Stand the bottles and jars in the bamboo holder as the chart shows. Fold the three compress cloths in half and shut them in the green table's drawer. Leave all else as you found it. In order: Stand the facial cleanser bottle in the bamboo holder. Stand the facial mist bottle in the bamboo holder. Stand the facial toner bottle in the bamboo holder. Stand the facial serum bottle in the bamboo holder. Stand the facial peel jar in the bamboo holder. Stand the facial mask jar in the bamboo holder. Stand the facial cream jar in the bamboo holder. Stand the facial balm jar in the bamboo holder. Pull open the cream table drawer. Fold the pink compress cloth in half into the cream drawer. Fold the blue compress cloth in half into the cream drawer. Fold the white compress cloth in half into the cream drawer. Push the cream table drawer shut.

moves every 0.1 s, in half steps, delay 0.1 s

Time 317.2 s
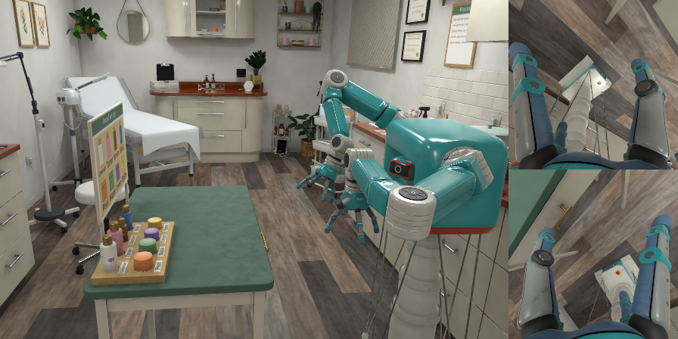C515 R562623614458590494590543511126t500427624i593500612m500572623r404500609e583523668 L576617520500600500400500496126t500573623i595500609m500427623r403500608e587572448

Ri502500498
Ri504500496
hold
hold
hold
hold
hold
hold
hold
hold
hold
hold
hold
hold
hold
hold
hold
hold
hold
hold
hold
hold
hold
hold
hold
hold
hold
hold
hold
hold
hold
hold
hold
Ri502500498
hold
hold
Ri502500498
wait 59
Ri504500497
hold
hold
Ri503500497
Ri503500497
Ri503500497
Ri502500498
hold
hold
Ri502500498
Ri502500498
hold
Ri502500498
hold
Ri503500497
done
